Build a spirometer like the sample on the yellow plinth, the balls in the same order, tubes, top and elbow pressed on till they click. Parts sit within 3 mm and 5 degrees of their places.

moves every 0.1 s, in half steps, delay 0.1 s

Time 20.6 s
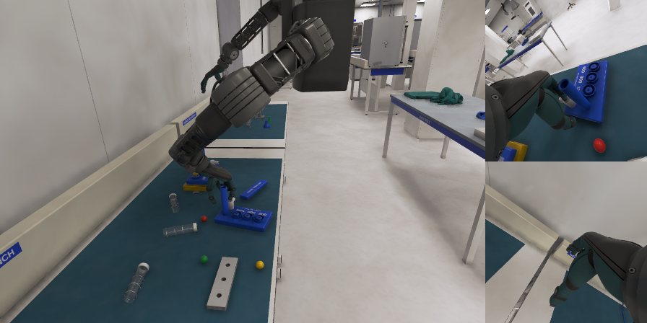C522 R451556648500600501401500515096t515488623i521606624m504606625r487607622e548453651 L472623465500600500405500469026t515482624i515425625m506457574r490459566e493526403

L499488498
L500474500
L500452500i500501499
L500436500
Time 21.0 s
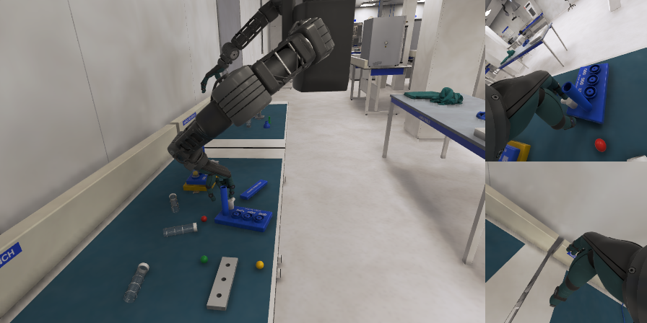C522 R452556648500600501401500515096t515488623i521606624m504606625r487607622e548453650 L471619464501600500405501469028t515482624i515422627m506457574r490459566e494525402

L500430500i499502499
L500432500
L502442499
L500454500e505476489
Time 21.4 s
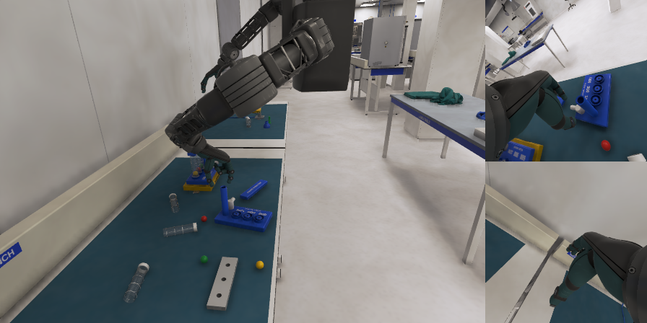C522 R452556648500600501401500515096t515488623i521606624m504606625r487607622e548453650 L471605464500600500405500469027t515482624i515424626m506457574r490459566e496520398

L500466500
L500474500
L503486501
L500496500
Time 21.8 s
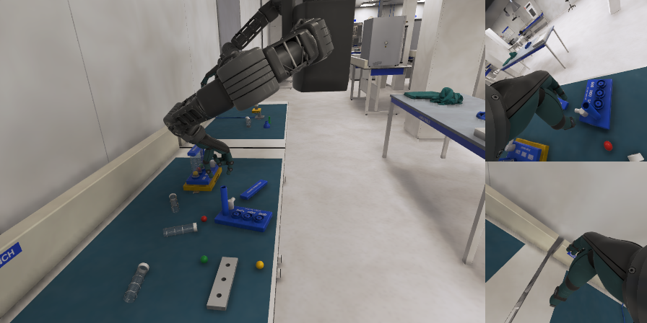C522 R452556648500600501401500515096t515488623i521606624m504606625r487607622e548453650 L471598464500600500405500469027t515482624i515424626m506457574r490459566e497516396

hold
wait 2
Lt500504501i501495501m500500505
Lt500512502i501486501m499495523
Lt500522500i504480500m498472543
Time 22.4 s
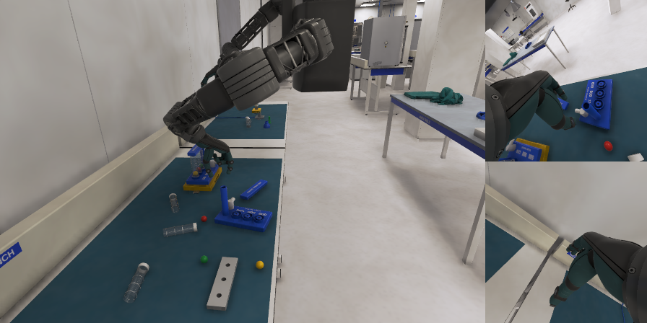C522 R452556648500600501401500515096t515488623i521606624m504606625r487607622e548453650 L471598464500600500405500469029t515483624i515422626m506457575r490459566e498516396

Lt500524498i506477498m499448543
Lt500517497i507484497m500446525
Li505492498m502464506
Lm502484500
